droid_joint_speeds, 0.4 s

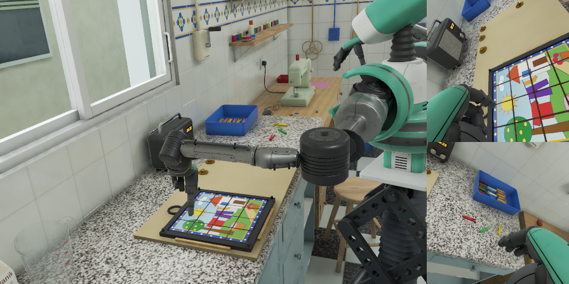R joints 95 99 -46 144 -80 91 -133, 295 -280 332, 0 -1 -100, 100 0 0, 96, tips 15 -12 123, 21 106 124, 4 106 125, -13 107 122, -28 104 102. L joints 113 104 -109 86 120 -76 -72, 347 551 127, 0 1 -100, -65 76 1, 68, tips 15 10 123, 15 -103 124, 6 -43 74, -10 -40 66, -22 -39 60. Torso joints 317. Base. Camera -341 1153 638, 66 -67 -36, -73 -68 -8

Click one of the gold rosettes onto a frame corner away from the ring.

[0.00, 0.00, 0.00, 0.00, 0.00, 0.00, 0.00, 0.00, 0.000, 0.000, 0.000, 0.000, 0.000, 0.000, 0.000, 0.000, 0.000, 0.000, 0.000, 0.000, 0.000, 0.000, 0.000, -0.13, -0.10, -0.05, 0.46, -0.01, 0.29, 0.20, 0.62, 0.000, -0.035, -0.031, 0.003, 0.042, -0.046, 0.000, 0.000, 0.000, 0.000, 0.000, 0.000, 0.000, 0.000, 0.000, 0.000, 0.000, 0.000, 0.000]
